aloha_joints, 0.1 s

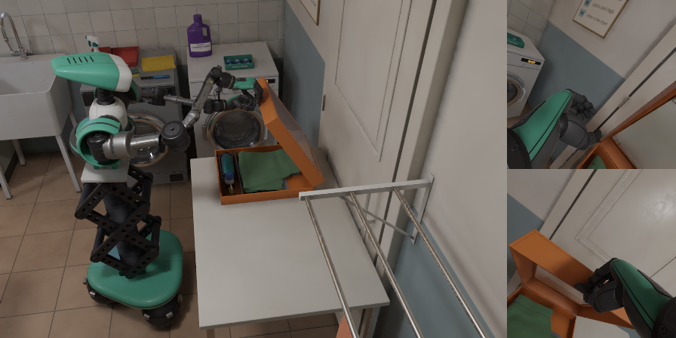R joints 101 12 -73 75 37 -76 58, 664 30 435, 45 1 -89, 89 4 45, 3, tips 15 36 124, 21 55 125, 4 55 126, -12 55 122, -27 51 109. L joints 45 48 -46 104 -13 -59 150, 666 257 261, 89 -35 -28, -39 -92 -9, 31, tips 15 -24 124, 21 -70 126, 4 -70 126, -12 -70 121, -27 -72 109. Torso joints 287. Base. Camera 479 -1726 1418, 7 78 -62, 99 -10 -1
[0.779, 0.845, -0.811, 1.812, -0.220, -1.038, 2.617, 0.32, 0.015, -0.024, 0.124, 0.021, -0.070, 0.126, 0.004, -0.070, 0.126, -0.012, -0.070, 0.121, -0.027, -0.072, 0.109, 1.768, 0.215, -1.266, 1.312, 0.642, -1.320, 1.021, 0.03, 0.015, 0.036, 0.124, 0.021, 0.055, 0.125, 0.004, 0.055, 0.126, -0.012, 0.055, 0.122, -0.027, 0.051, 0.109, 0.287, 0.000, 0.000, 0.000]

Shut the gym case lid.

[0.733, 0.994, -0.777, 1.877, -0.071, -0.940, 2.566, 0.32, 0.015, -0.024, 0.124, 0.021, -0.070, 0.126, 0.004, -0.070, 0.126, -0.012, -0.070, 0.121, -0.028, -0.072, 0.109, 1.768, 0.214, -1.265, 1.311, 0.641, -1.321, 1.023, 0.00, 0.017, 0.054, 0.118, 0.021, 0.047, 0.122, 0.005, 0.049, 0.123, -0.012, 0.052, 0.121, -0.028, 0.051, 0.110, 0.287, 0.000, 0.000, 0.000]
